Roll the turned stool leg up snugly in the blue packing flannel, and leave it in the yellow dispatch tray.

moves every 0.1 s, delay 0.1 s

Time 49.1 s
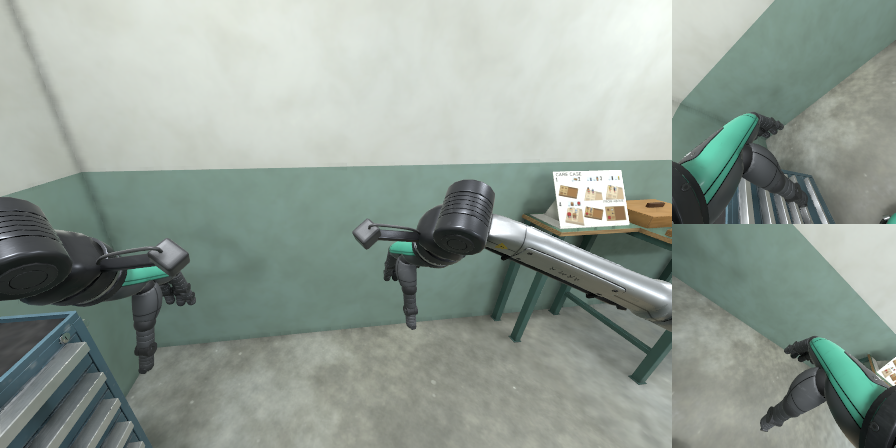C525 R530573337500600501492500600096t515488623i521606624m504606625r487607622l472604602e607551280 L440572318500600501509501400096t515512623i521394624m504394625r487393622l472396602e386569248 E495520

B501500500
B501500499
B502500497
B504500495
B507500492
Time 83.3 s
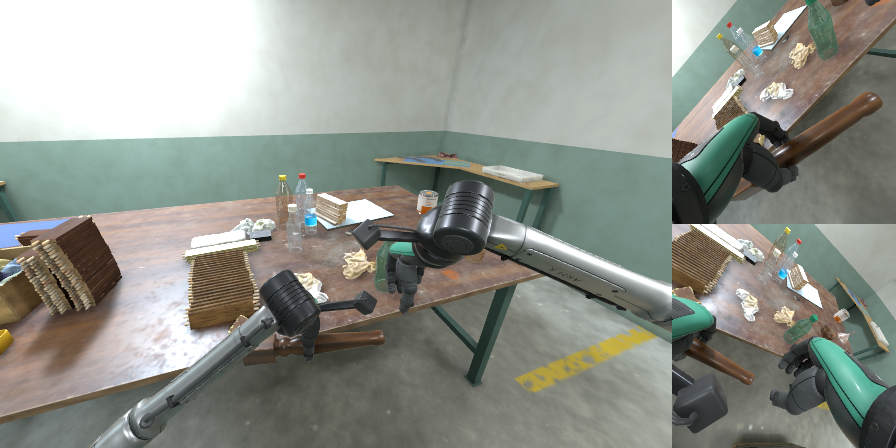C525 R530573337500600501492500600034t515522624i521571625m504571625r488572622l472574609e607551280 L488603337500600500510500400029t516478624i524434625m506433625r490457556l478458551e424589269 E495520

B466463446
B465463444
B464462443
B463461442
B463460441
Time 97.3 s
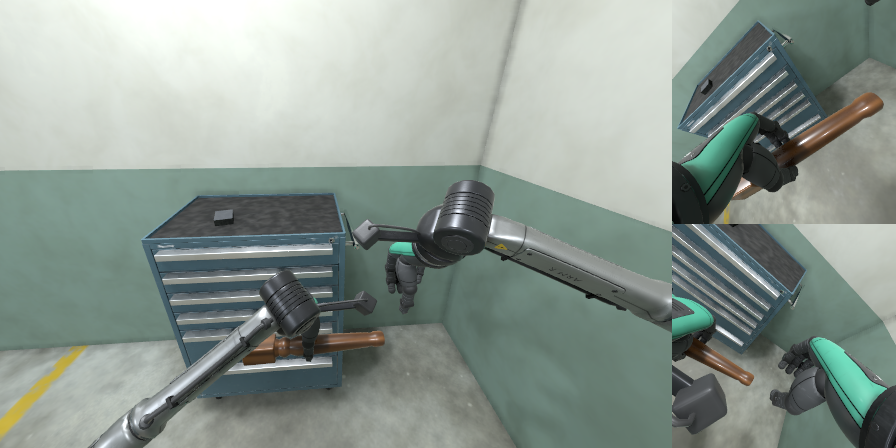C525 R530573337500600501492499600034t515522624i521571625m504571625r488572622l472574609e607551280 L488603337500600500510500400029t516478624i524434625m506433625r490457556l478458551e424589269 E495520

B506500508
B509500511
B512500515
B514500518
B516500520
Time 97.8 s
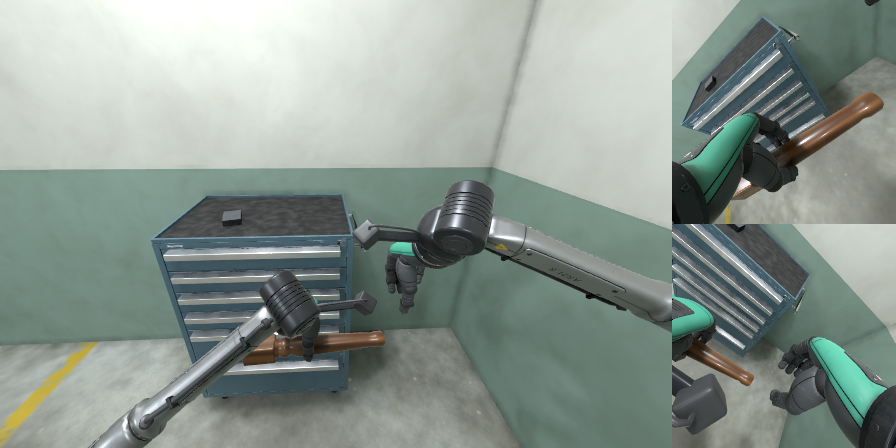C524 R530573337500600501492499600034t515522624i521571625m504571625r488572622l472574609e607551280 L488603337500600500510500400029t516478624i524434625m506433625r490457556l478458551e424589270 E495520

B518500523
B520501526
B523501529
B525501532
B527501534
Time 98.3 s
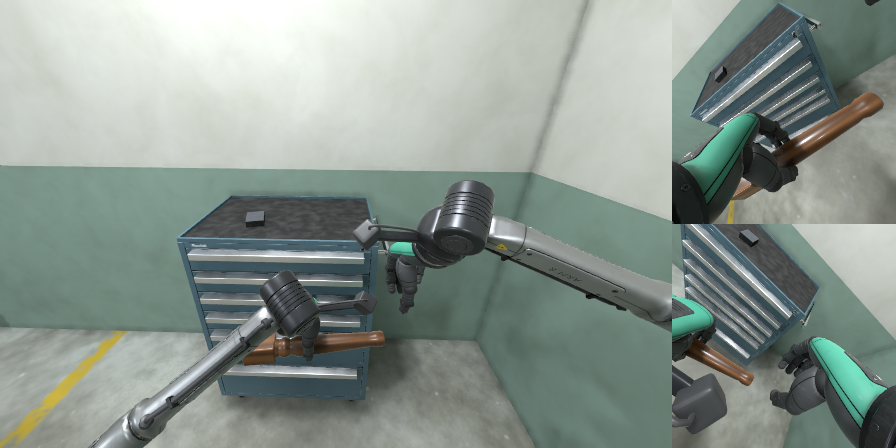C524 R530573337500600501492499600034t515522624i521571625m504571625r488572622l472574609e607551280 L488603337500600500510500400029t516478624i524434625m506433625r490457556l478458551e424589270 E495520

B529501536
B530501539
B532501541
B534501543
B535501545
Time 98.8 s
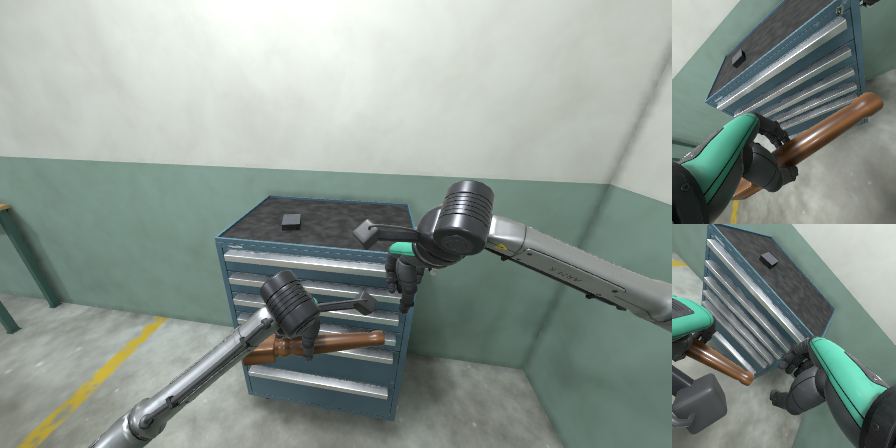C524 R530573337500600501492499600034t515522624i521571625m504571625r488572622l472574609e607551280 L487603337500600500510500400029t516478624i524434625m506433625r490457556l478458551e424589269 E495520

B536502546
B538502548
B540502550
B541501551
B541502552
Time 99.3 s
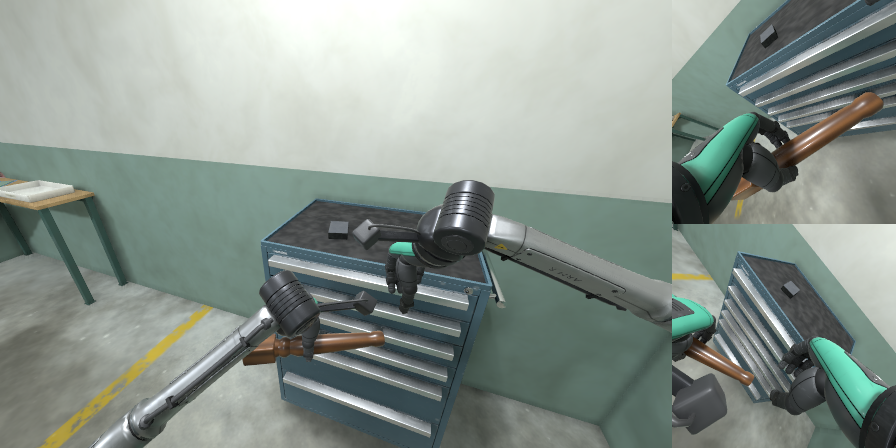C524 R530573337500600501492499600034t515522624i521571625m504571625r488572622l472574609e607551280 L488603337500600500510500400029t516478624i524434625m506433625r490457556l478458551e424589270 E495520

B542502554
B543502555
B543502555
B543503555
B544502556
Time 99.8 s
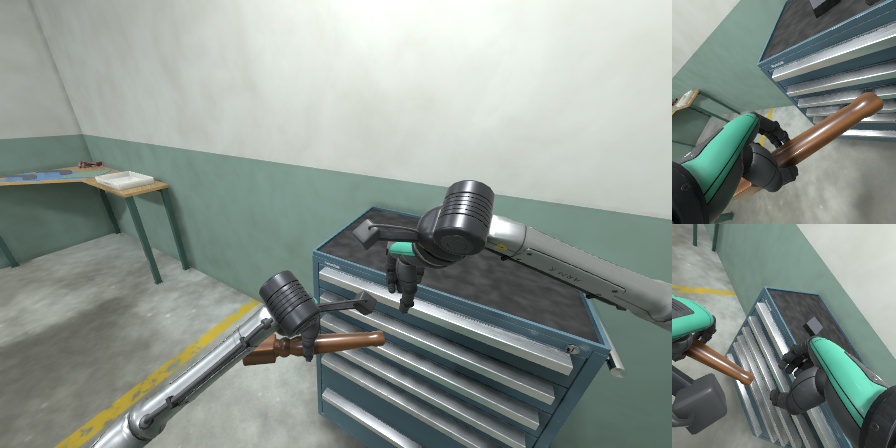C525 R530573337500600501492499600034t515522624i521571625m504571625r488572622l472574609e607551280 L487603337500600500510500400029t516478624i524434625m506433625r490457556l478458551e424589269 E495520

B545502557
B545502557
B544503556
B544502556
B544502556
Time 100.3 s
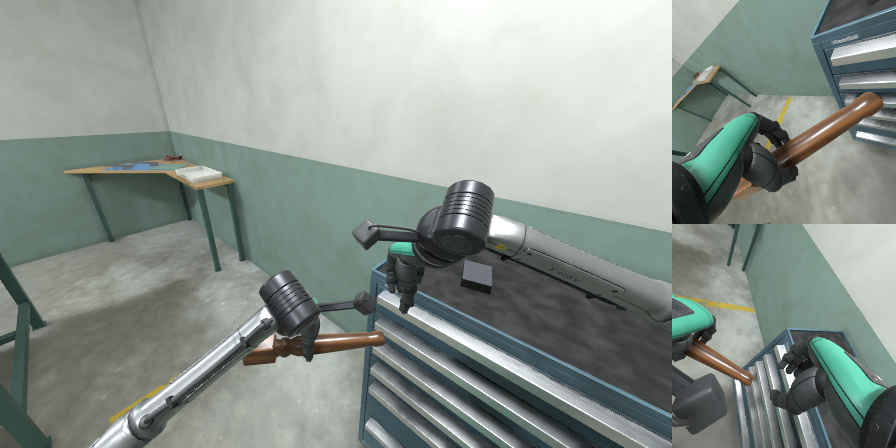C525 R530573337500600500492500600034t515522624i521571625m504571625r488572622l472574609e607551280 L487603337500600500510500400029t516478624i524434625m506433625r490457556l478458551e424589269 E495520

B543502555
B542502554
B542502553
B541502552
B540502551
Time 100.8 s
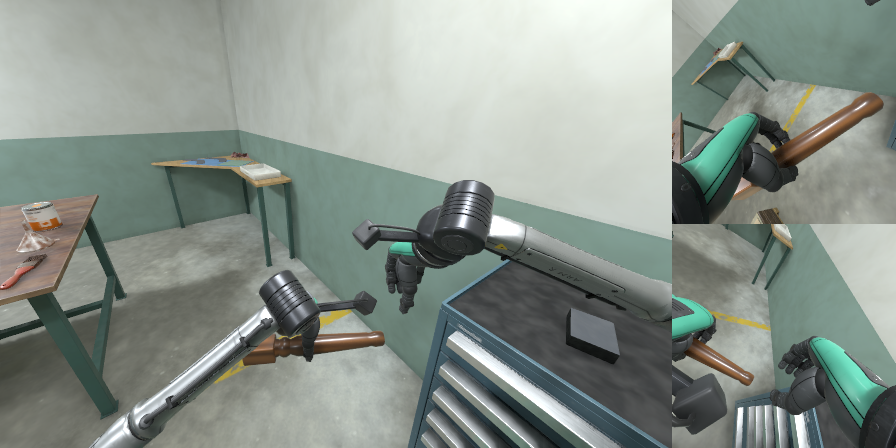C525 R530573337500600501492499600034t515522624i521571625m504571625r488572622l472574609e607551280 L487603337500600500510500400029t516478624i524434625m506433625r490457556l478458551e424589269 E495520

B539502550
B538502548
B536501546
B535501544
B534501542
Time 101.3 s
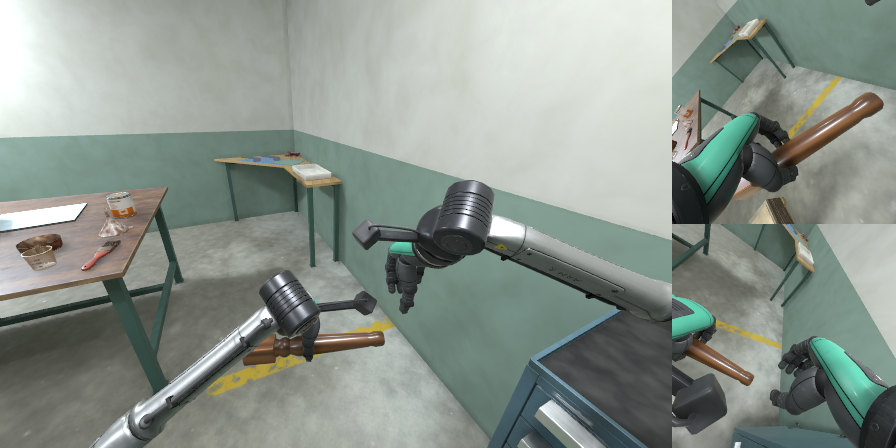C525 R530573337500600500492500600034t515522624i521571625m504571625r488572622l472574609e607551280 L488603337500600500510500400029t516478624i524434625m506433625r490457556l478458551e424589269 E495520

B532502540
B530501538
B528501536
B526501534
B524501531
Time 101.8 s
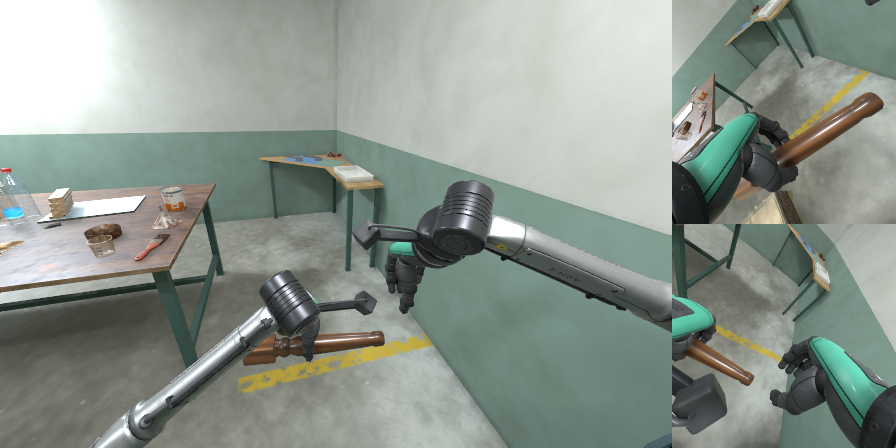C525 R530573337500600500492500600034t515522624i521571625m504571625r488572622l472574609e607551280 L488603337500600500510500400029t516478624i524434625m506433625r490457556l478458551e425589269 E495520

B522500528
B520500525
B518501523
B516501520
B513500517
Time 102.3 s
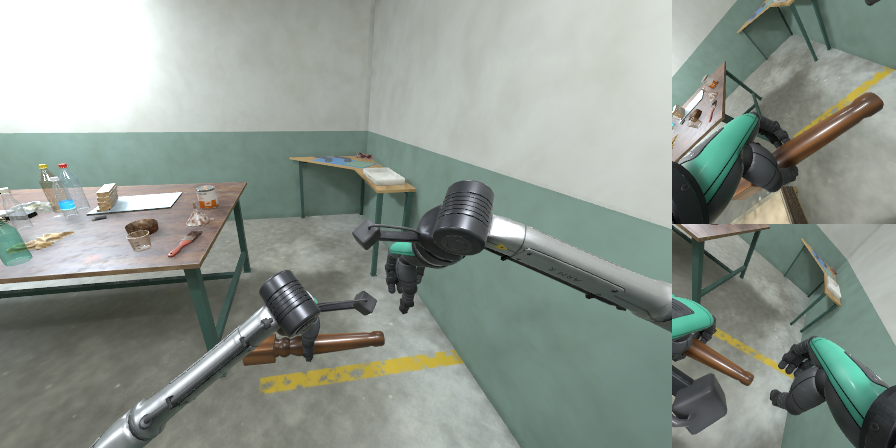C525 R530573337500600500492500600034t515522624i521571625m504571625r488572622l472574609e607551280 L487603337500600500510500400029t516478624i524434625m506433625r490457556l478458551e424589269 E495520

B511500514
B508500511
B506500507
B504500504
hold
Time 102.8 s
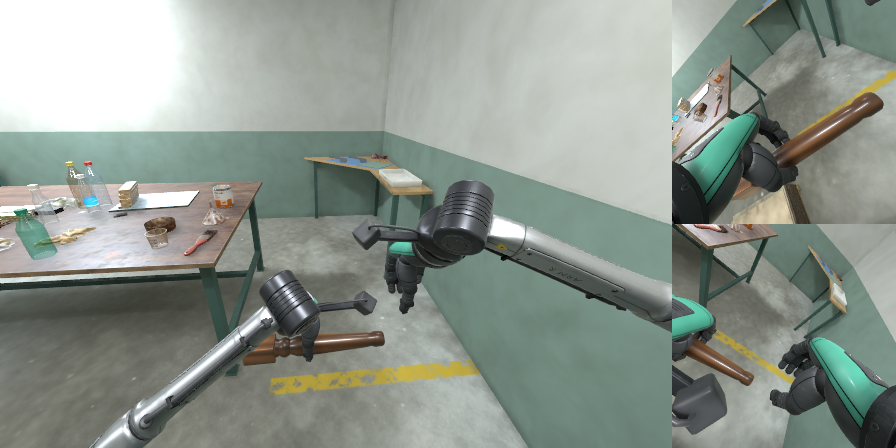C525 R530573337500600500492500600034t515522624i521571625m504571625r488572622l472574609e607551280 L488603337500600500510500400029t516478624i524434625m506433625r490457556l478458551e424589269 E495520

hold
B502500500
B504500500
B506500500
B507500500
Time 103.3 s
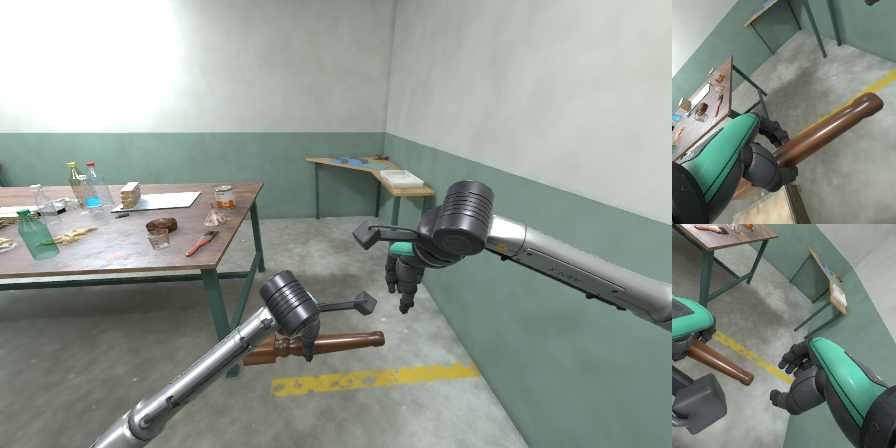C524 R530573337500600501492499600034t515522624i521571625m504571625r488572622l472574609e607551280 L488603337500600500510500400029t516478624i524434625m506433625r490457556l478458551e424589270 E495520

B509500500
B510500500
B512500500
B513500500
B515500500
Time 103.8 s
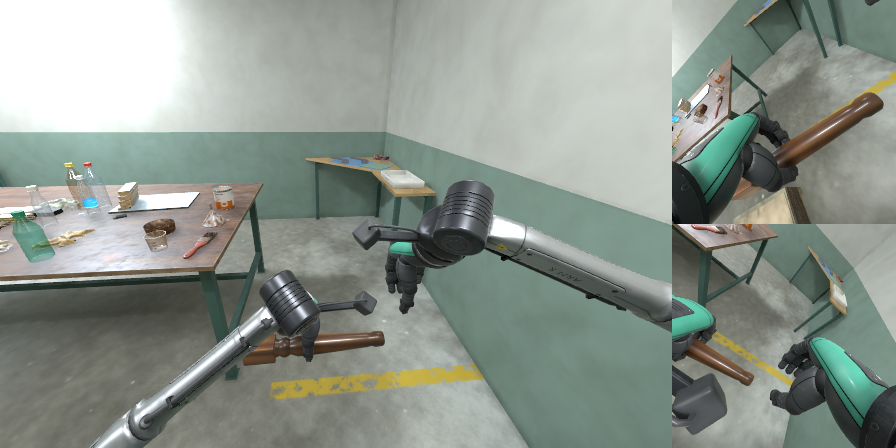C524 R530573337500600501492499600034t515522624i521571625m504571625r488572622l472574609e607551280 L488603337500600500510500400029t516478624i524434625m506433625r490457556l478458551e424589270 E495520

B517500500
B518500500
B519500500
B521500500
B523500500
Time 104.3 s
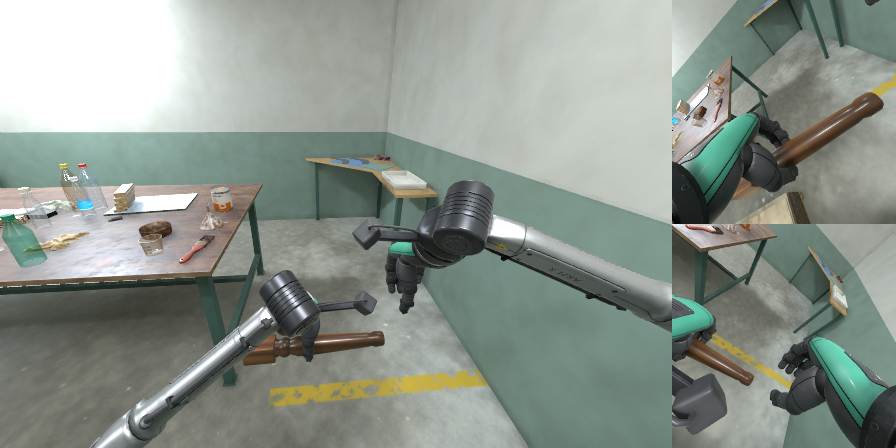C525 R530573337500600501492499600034t515522624i521571625m504571625r488572622l472574609e607551280 L488603337500600500510500400029t516478624i524434625m506433625r490457556l478458551e424589269 E495520

B524500501
B525500501
B526500500
B528500500
B529500500
